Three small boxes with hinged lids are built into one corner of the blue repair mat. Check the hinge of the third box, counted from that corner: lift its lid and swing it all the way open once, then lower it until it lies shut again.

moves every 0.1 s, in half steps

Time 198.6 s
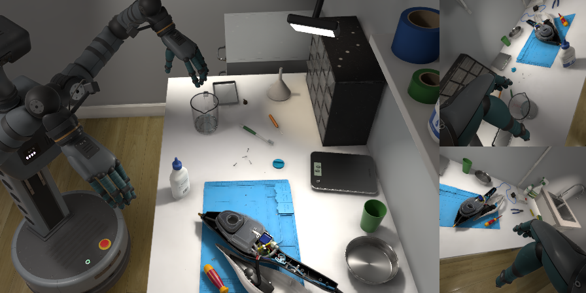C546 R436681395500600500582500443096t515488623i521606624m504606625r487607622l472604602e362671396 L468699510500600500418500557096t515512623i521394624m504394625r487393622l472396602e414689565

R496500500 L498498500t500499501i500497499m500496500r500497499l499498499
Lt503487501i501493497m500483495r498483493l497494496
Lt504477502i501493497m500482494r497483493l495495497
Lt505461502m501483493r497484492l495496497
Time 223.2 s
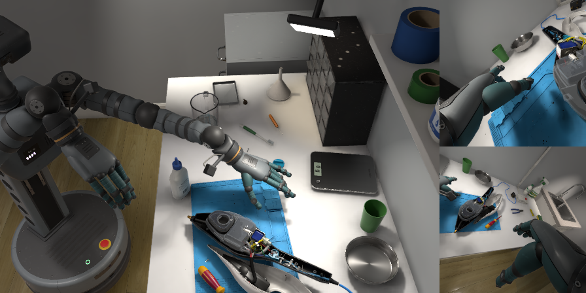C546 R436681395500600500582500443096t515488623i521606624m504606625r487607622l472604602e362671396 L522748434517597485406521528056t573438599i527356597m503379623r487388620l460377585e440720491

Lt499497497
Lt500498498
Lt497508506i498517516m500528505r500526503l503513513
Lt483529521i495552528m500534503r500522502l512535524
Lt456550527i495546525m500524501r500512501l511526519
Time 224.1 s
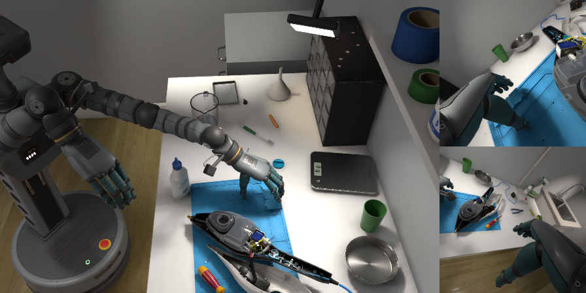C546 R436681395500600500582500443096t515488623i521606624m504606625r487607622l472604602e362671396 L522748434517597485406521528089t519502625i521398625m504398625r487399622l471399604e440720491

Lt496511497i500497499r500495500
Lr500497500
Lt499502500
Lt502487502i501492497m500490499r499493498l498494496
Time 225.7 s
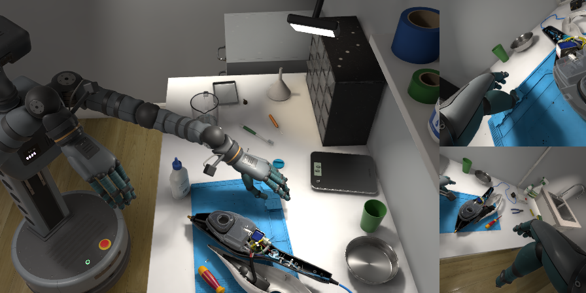C546 R436681395500600500582500443096t515488623i521606624m504606625r487607622l472604602e362671396 L522748434517597485406521528045t525435611i524371612m504378622r487388620l468388597e440720491

L496500500t496500500i501495496
L494512503t497501501
L492522505t499502501
L492524505t499503502i500500499
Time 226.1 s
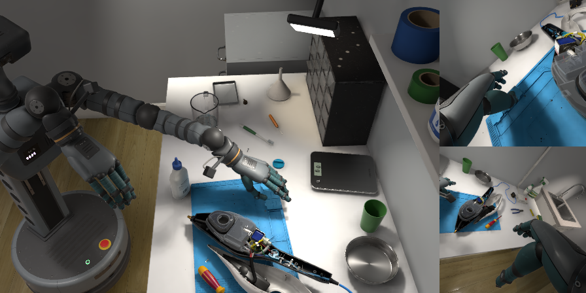C546 R436681395500600500582500443096t515488623i521606624m504606625r487607622l472604602e362671396 L522750435517597485406521528048t522436611i525367608m504378622r487388620l467388597e440722492

L492520505t499503503
L494510503
Lt499503503i500499500
Lt499504503
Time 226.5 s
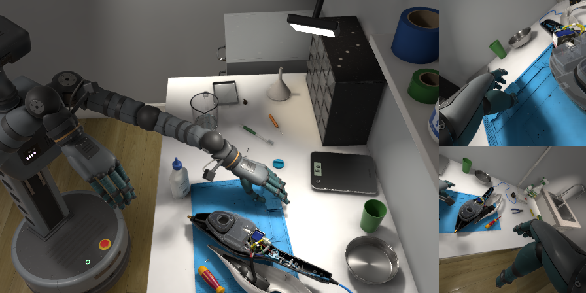C546 R436681395500600500582500443096t515488623i521606624m504606625r487607622l472604602e362671396 L521753435517597485406521528051t521439615i525367608m504378622r487388620l467388597e440724493

hold
L494500501496500500500
L492504499488498497500
L491508495479494494500t501500500
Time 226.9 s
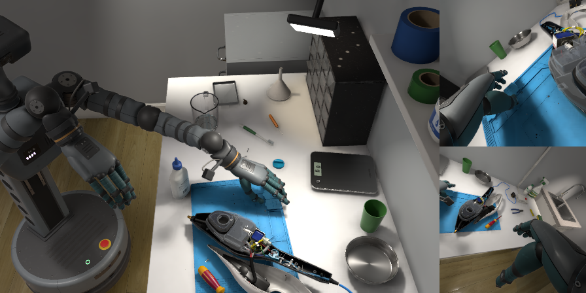C546 R436681395500600500582500443096t515488623i521606624m504606625r487607622l472604602e362671396 L521754434518596481406523526055t520442617i525367608m504378622r487388620l467388597e440727495

L491510495479492492500t501499499
L493510493485494489500t501498499
L496510496489496491500
L496510498491498495500t500498499
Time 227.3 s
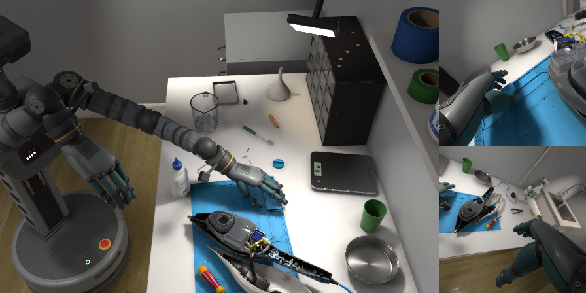C546 R436681395500600500582500443096t515488623i521606624m504606625r487607622l472604602e362671396 L520756433526592470407532519053t521441616i525367608m504378622r487388620l467388597e439734499

L500506500494498497500t499499499
L504506502492498501500t497512505
L504504502486500505500t498513505r501501500
L502504504483502510500t499513505
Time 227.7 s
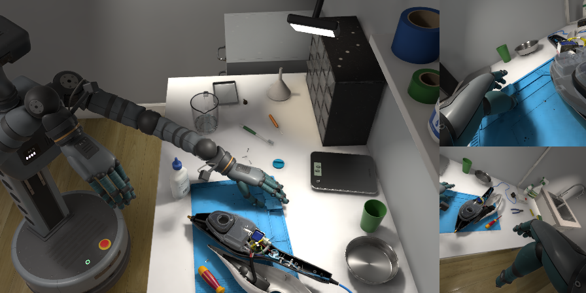C546 R436681395500600500582500443096t515488623i521606624m504606625r487607622l472604602e362671396 L521756432527589463407534515055t519442616i525367608m504378622r487387620l467388596e438735500

L500508504485502509500t499513505
L498510504487502509500t499513505r500499500
Lt499513505
L496510502498500504500t499514504
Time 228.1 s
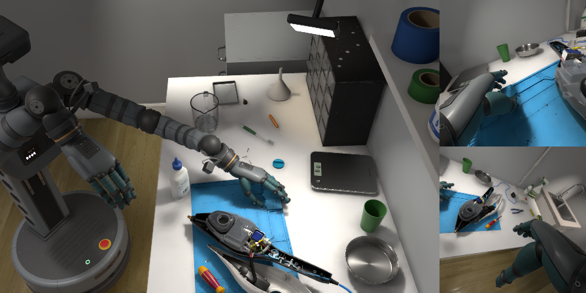C546 R436681395500600500582500443096t515488623i521606624m504606625r487607622l472604602e362671396 L522756432522586454406531513058t520445617i525367608m504378622r488387620l467387596e438736502

hold
Lt499513504
L494510501t499509503
Lt499505502
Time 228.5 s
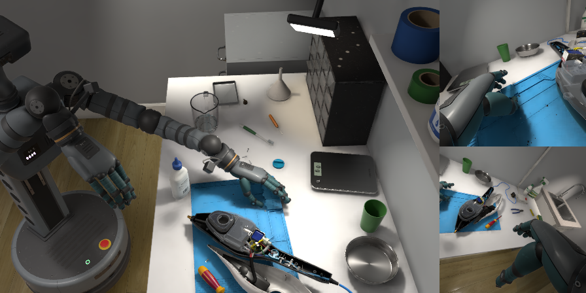C546 R436682395500600500582500443096t515488623i521606624m504606625r487607622l472604602e362671396 L522756432522586453406531513060t520448616i525367608m504378622r487387620l467387596e438736501

Lt500494498m500507502r500503501
Lt501482492
hold
Lr500503501
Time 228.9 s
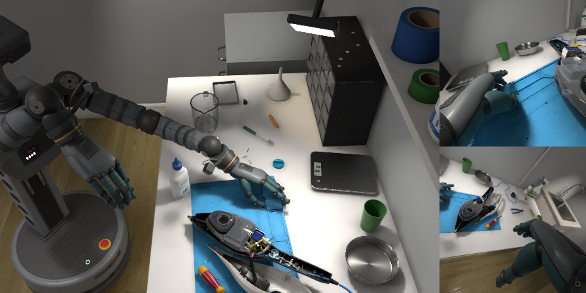C546 R436681395500600500582500443096t515488623i521606624m504606625r487607622l472604602e362671396 L521757432521586454406530513048t522438613i525367608m503383624r487388620l467387596e438736502

Lt500491494m501504501r499506502
Lm502506502r500508503
Lm502508502r500510503
Lm502509503r501511503
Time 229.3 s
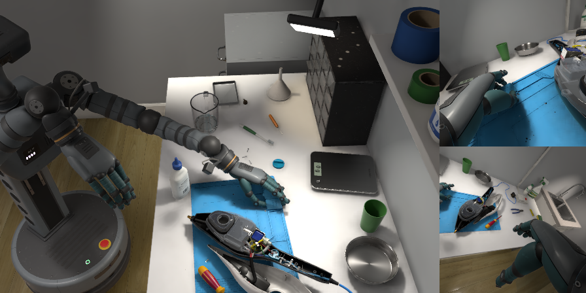C546 R436681395500600500582500443096t515488623i521606624m504606625r487607622l472604602e362671396 L521757432521586454406530513045t524435611i525367608m504384624r487390621l467387596e438736502

Lm501510502r502511503
hold
hold
hold
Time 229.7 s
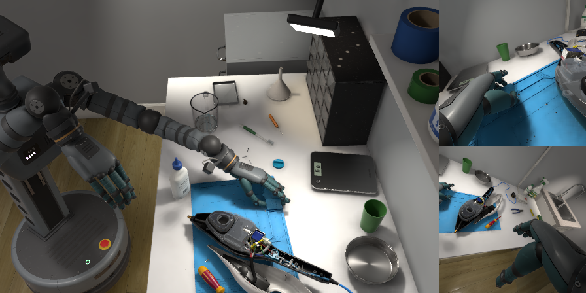C546 R436681395500600500582500443096t515488623i521606624m504606625r487607622l472604602e362671396 L522757432522586454406531513045t524437612i525367608m505386624r487391621l467387596e438736502

L496498500501500512500
L498492500500500520500
L498490500496500524500
L496488500496500526500
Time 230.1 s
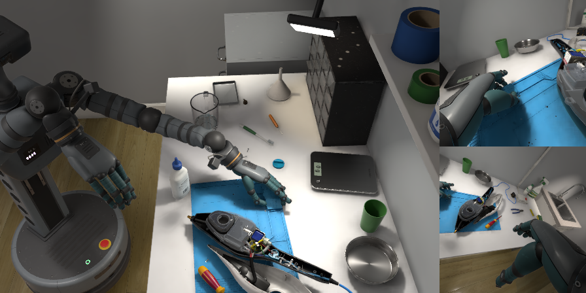C546 R436681395500600500582500443096t515488623i521606624m504606625r487607622l472604602e362671396 L522755432512587453403520513046t524437613i525367608m505387624r488391621l467387596e440731499

L498490500496498526500
L498490500494498525500
Lm499497500r499499499l497500499
L494502499499500506500m498495500r498498499
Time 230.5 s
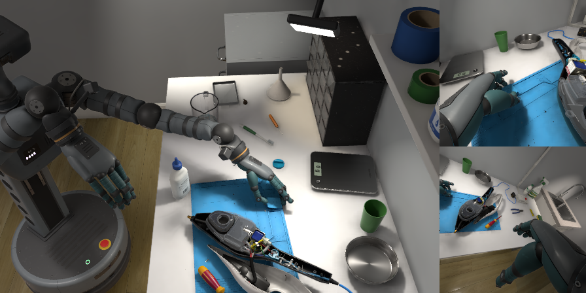C546 R436681395500600500582500443096t515488623i521606624m504606625r487607622l472604602e362671396 L522753432499586450401506512046t524438613i525367608m505386624r488390621l467387596e441723494

Lm497494499
Lm499498499l499497498
L496502502m501502500r499505502
L498500502500500498500r500508503
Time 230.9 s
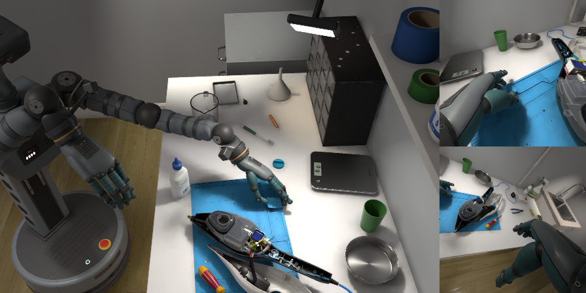C546 R436681395500600500582500443096t515488623i521606624m504606625r487607622l472604602e362671396 L521753432499586450401506512046t523436611i525367608m503382624r486387619l464386595e441723494

L498496502503500488500
L500492502506500477500
L502488502506500473500
L502484502504500474500
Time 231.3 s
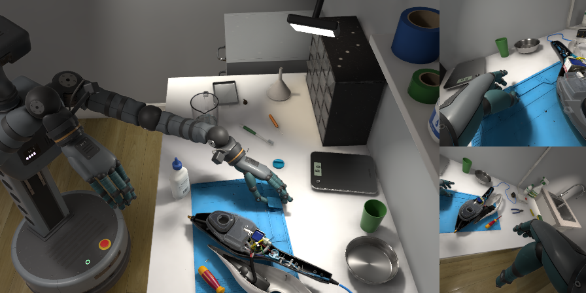C546 R436682395500600500582500443096t515488623i521606624m504606625r487607622l472604602e362671396 L522752432511587453403519513045t523435611i525367608m504384624r486394622l464386595e440729497

L500488504502500480500m500501500r501497499
L496492502503500486500e499510514
L492496501501500492500e501504512
L492496501500500496500e498504504
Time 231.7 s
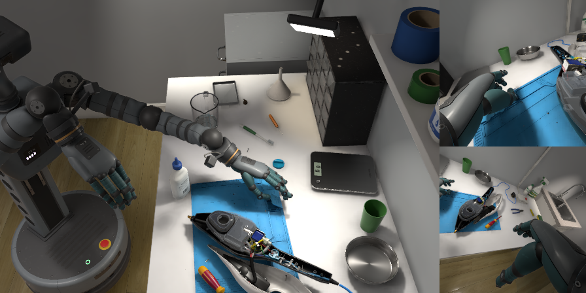C546 R437682395500600500582500443096t515488623i521606624m504606625r487607622l472604602e362671396 L523750432521587454405529513038t522429607i525367608m504385624r487391621l464386595e440732501

hold
L496498500
L496498500
L496486500506500503500
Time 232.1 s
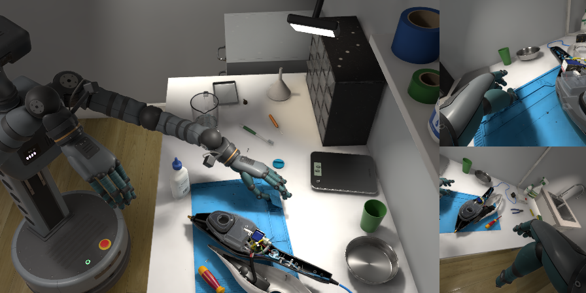C546 R436681395500600500582500443096t515488623i521606624m504606625r487607622l472604602e362671396 L522750432521587455405529513038t522429607i525367608m504385624r487391621l464386595e440732502

L494474501515500507500
L484464503519500510500
L475464512523498512500
L470468519525498512500
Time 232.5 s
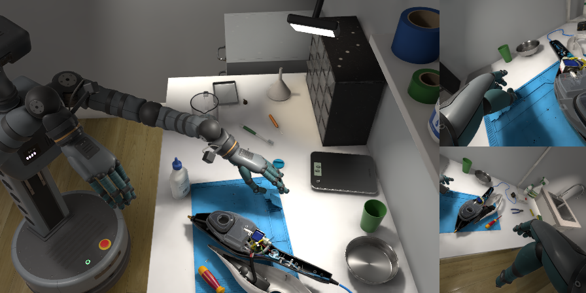C546 R436681395500600500582500443096t515488623i521606624m504606625r487607622l472604602e362671396 L519743435513594469403519516038t522429607i525367608m504385624r487391621l464386595e441725498

L468480519525500514500
L473490515523500512500
L479496512519500510500
L487498507513500507500
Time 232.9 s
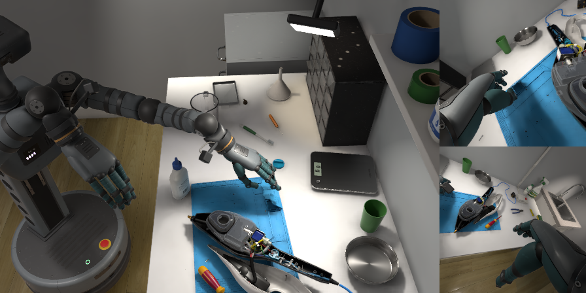C546 R436681395500600500582500443096t515488623i521606624m504606625r487607622l472604602e362671396 L513742438505599484402508518038t522429607i525367608m504385624r487391621l464386595e442719496

hold
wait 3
Lt501500500i500499499
Lt509496499i500497497m500495499r500498499
Lt525488493i501495495m500486495r499489496l499499499
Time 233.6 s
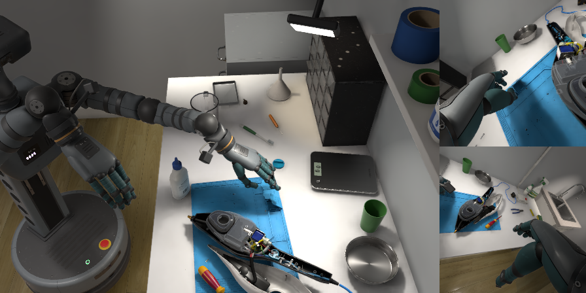C546 R436681395500600500582500443096t515488623i521606624m504606625r487607622l472604602e362671396 L513742438504599485402507518038t525428607i525367608m504384624r487390621l464386595e442718495

Lt531479482i502491491m500473488r498484493l498497497
Lt526475472i502493492m501473485r496471481l497497496
Lt510479475m501482487r497480486l497494493
Lt500487484i500499499m501490491r498488490l498496495
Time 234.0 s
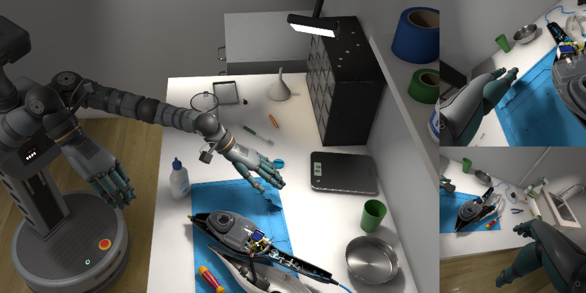C546 R436681395500600500582500443096t515488623i521606624m504606625r487607622l472604602e362671396 L513742438504599485402507518030t560403581i527361603m504353609r484362605l461382590e442718495

Lt499496495i500501500m500494494r499497497l499497497
Lt503505504i501502502m500513510r500504504
Lt496511512i502513510m500564522r502543519l502517512
Lt487516515i503518513m500603493r506590502l508555516
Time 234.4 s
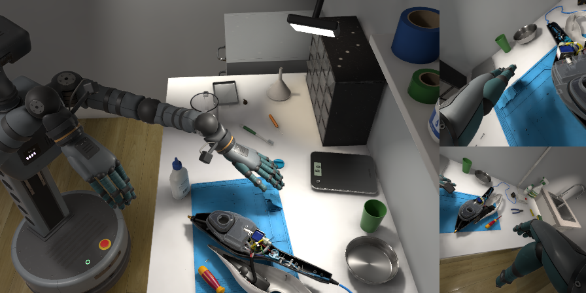C546 R436681395500600500582500443096t515488623i521606624m504606625r487607622l472604602e362671396 L513742438504599485402507518019t558403582i527365606m505372620r484372612l461383591e442718495

Lt476518513i502522514m501590449r507593456l516580487
Lt480514507i501515508m499545444r504554439l514562457
Lt488507503i500509504r501513456l511526454
Li499505502m501501492l504503478
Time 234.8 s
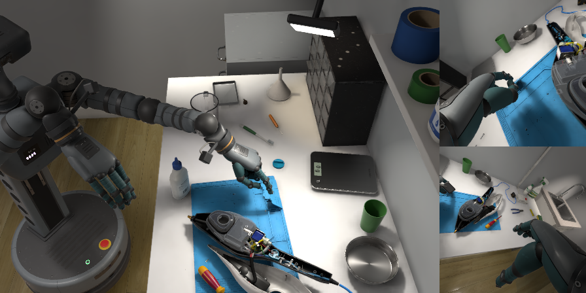C546 R436681395500600500582500443096t515488623i521606624m504606625r487607622l472604602e362671396 L513742438504599485402507518000t534421595i529388620m505460570r490463563l477463562e442718495

Lt499501500m500500494r500500496l501500494
L492502501m500499495l500500498
L484508499500500504500r500499499l500499498
L482518498501500506500l500500498
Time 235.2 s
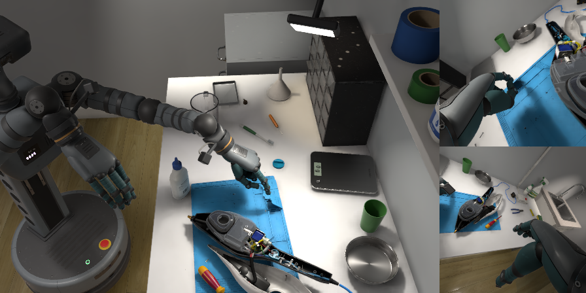C546 R436681395500600500582500443096t515488623i521606624m504606625r487607622l472604602e362671396 L512742438503599485402506518000t533421594i529390621m505460564r490463559l478463556e442719495

L488530497500500504500l500500499
L496530498
L508512501500500498500
L518496502500500496500
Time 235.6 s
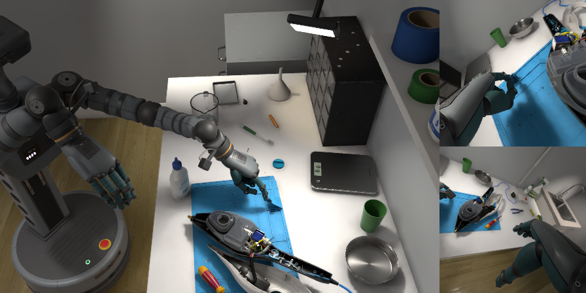C546 R436681395500600500582500443096t515488623i521606624m504606625r487607622l472604602e362671396 L512748438502599486402504518000t533421595i529390621m505460564r490462559l478463555e441722495

L526490504499500492500
L533492505497500488500
L535498509497502486500
L535504509497504486500
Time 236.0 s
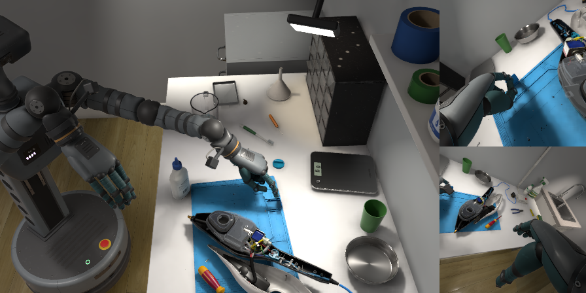C546 R436681395500600500582500443096t515488623i521606624m504606625r487607622l472604602e362671396 L519747439509598484402512519000t533421595i529390621m505460564r490462559l478463555e441719494

L533510509497504484500
L529514507497504484500
L525520508497502484500
L516520505497500486500
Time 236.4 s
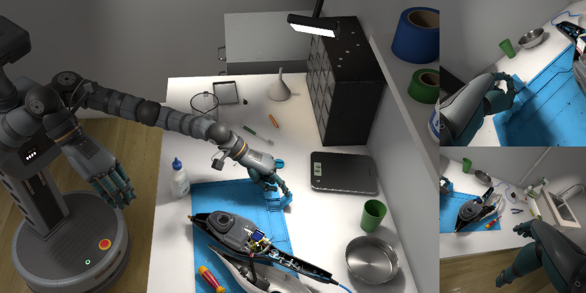C546 R436681395500600500582500443096t515488623i521606624m504606625r487607622l472604602e362671396 L527750440519596481405523521000t533421595i529390621m505460564r490462559l478463555e441721494

L510516503497500490500
L506512501497500492500
L502510502499500494500
L500506502500500496500
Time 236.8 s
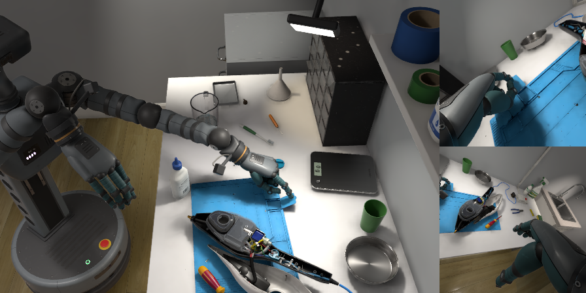C546 R436681395500600500582500443096t515488623i521606624m504606625r487607622l472604602e362671396 L530753440525595480407529521000t533421595i529391621m505460564r490462559l478463555e441723495

L498506502
hold
Li500498500
hold
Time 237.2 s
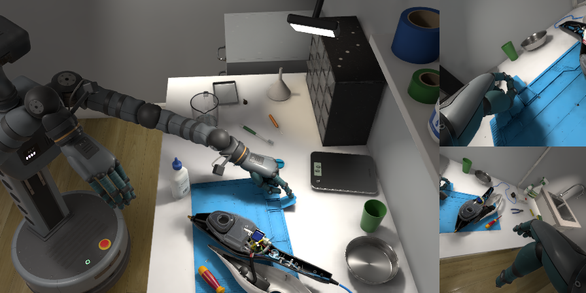C546 R436681395500600500582500443096t515488623i521606624m504606625r487607622l472604602e362671396 L530753440527594479407531521000t533421595i529392622m505460564r490462559l478463555e441724495

L498502504500498500500i500497499
L501494506500498498500
L505488510499500494500
R496498502 L513490509499500490500
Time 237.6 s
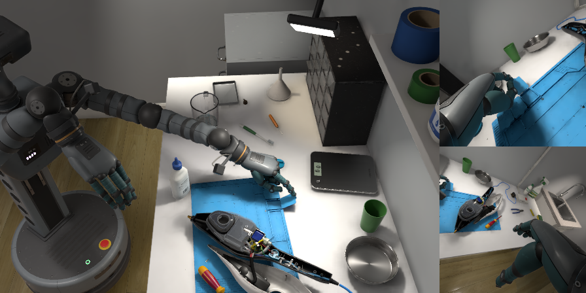C546 R437682395500600500582500443096t515488623i521606624m504606625r487607622l472604602e362671396 L532752441531593479408535520000t533421595i529389621m505460564r490462559l478463555e441725496

L517502510497500488500i500501500
L515514507497500490500
L509522505
L498518500500500500500
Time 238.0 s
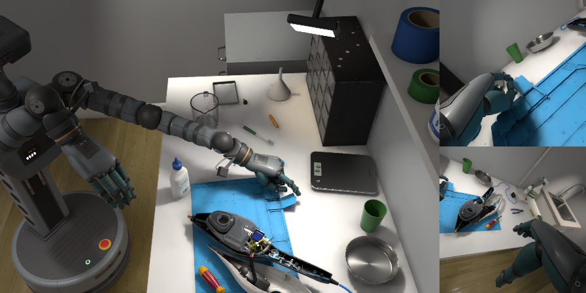C546 R436681395500600500582500443096t515488623i521606624m504606625r487607622l472604602e362671396 L536756443535591478410540520000t533421595i529390621m505460564r490462559l478463555e441725495

L490508501500500504500
L484494501503500508500
L480482500503500510500
L476472498503500514500
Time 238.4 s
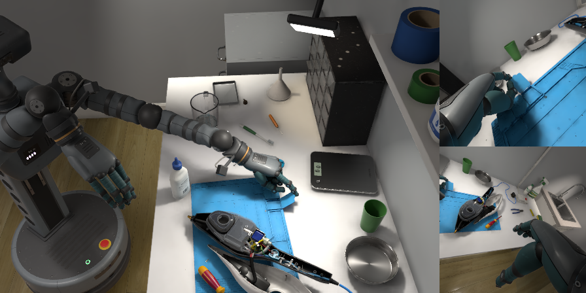C546 R436681395500600500582500443096t515488623i521606624m504606625r487607622l472604602e362671396 L533754442530593479408534520000t533421595i529389620m505460564r490462559l478463555e441724495

L472468499504500518500
L463468493504498520500i500502501
L457470492506496520500
L453476490506496520500
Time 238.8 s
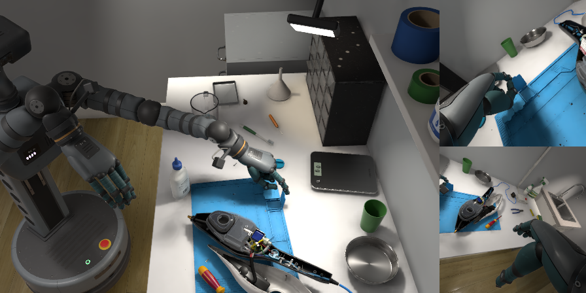C546 R436681395500600500582500443096t515488623i521606624m504606625r487607622l472604602e362671396 L525748441516597483404519519000t533421595i529390621m505460564r490462559l478463555e441720494

L453484490504496520500
L457494490504498518500
L461502492503500514500
L465510493503500512500
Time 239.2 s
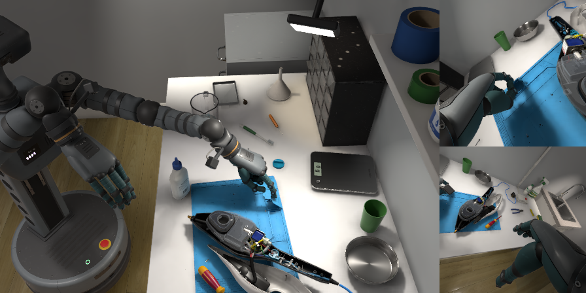C546 R436681395500600500582500443096t515488623i521606624m504606625r487607622l472604602e362671396 L516747438504599485402507518000t533421595i529391621m505460564r490462559l478463555e441719493

L471516495501500510500
L478516496501500506500
L486516499500500504500
L490514499500500504500
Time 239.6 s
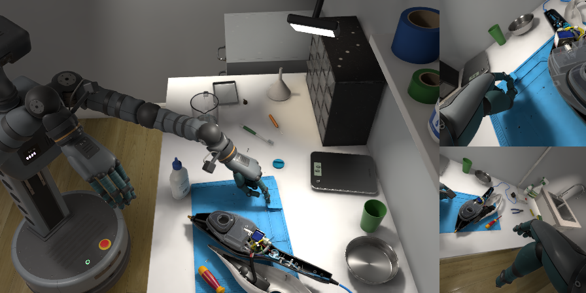C546 R436681395500600500582500443096t515488623i521606624m504606625r487607622l472604602e362671396 L513751438499599486402502518000t533421595i529391621m505460564r490462559l478463555e441722493

L490514499
L492512499
L496514500
L496516502
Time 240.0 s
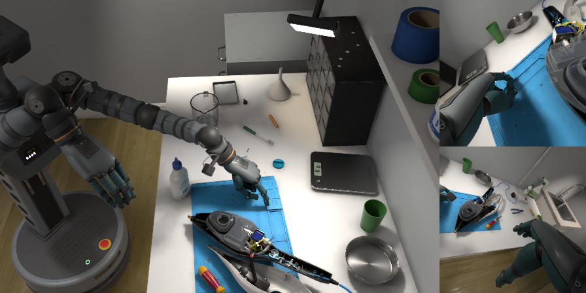C546 R436681395500600500582500443096t515488623i521606624m504606625r487607622l472604602e362671396 L512753437499599485402502518000t533421595i528390621m505460564r490462559l478463555e440723493

L496516502
hold
Li501501501
hold
Li501501501
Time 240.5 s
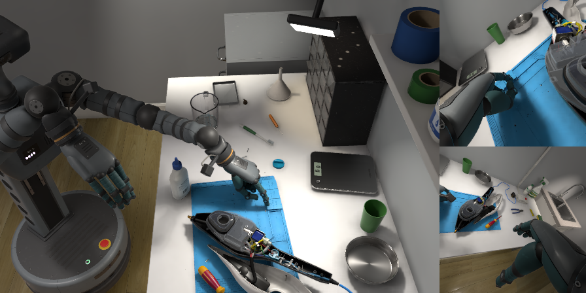C546 R436681395500600500582500443096t515488623i521606624m504606625r487607622l472604602e362671396 L512754437501599485402504518000t533421595i528390621m505460564r490462559l478463555e440724494

L496506502
L496490502i501500500e503478494
L494468503i501502500
L492440505
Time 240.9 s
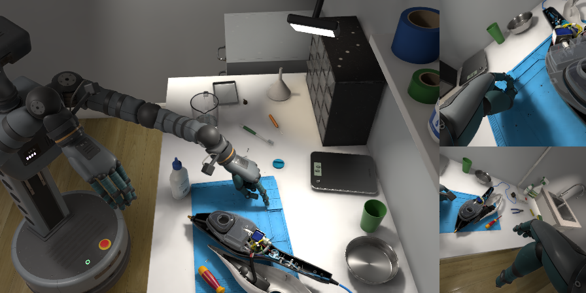C546 R437682394500600500582500443096t515488623i521606624m504606625r487607622l472604602e362671396 L512751437499599486402502518000t533421595i529390622m505460564r490462559l478463555e441722494

L489422507i500500499
L485420507i499499500
L483428510
L481436510
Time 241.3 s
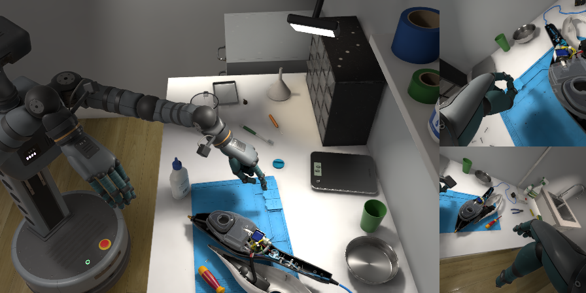C546 R436681395500600500582500443096t515488623i521606624m504606625r487607622l472604602e362671396 L509735439499599486402501518000t533421595i529390621m505460564r490462559l478463555e442714494

L481446510
L485460509
L489474507
hold
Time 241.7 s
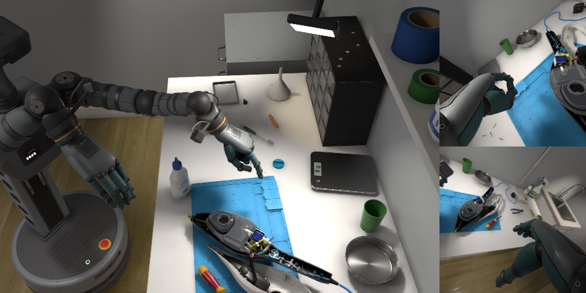C546 R436681395500600500582500443096t515488623i521606624m504606625r487607622l472604602e362671396 L507726440499599486402501518000t533421595i529390622m505460564r490462559l478463555e442710495

hold
L496500500
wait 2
Lt500501501
Lt499512513i498501501m500502509r500501502
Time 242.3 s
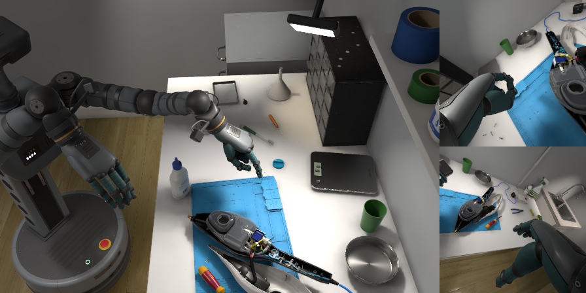C546 R436681395500600500582500443096t515488623i521606624m504606625r487607622l472604602e362671396 L506725440498599486402501518000t533422595i529390622m505460564r490462559l478463555e442710495

Lt495540529i496502502m500494535r500503521l502505508
Lt490563529i494504502m499469554r498481554l501497536
Lt487567517i495504502m498435549r497447559l496466552
Lt488547504m499442526r498435539l488437539
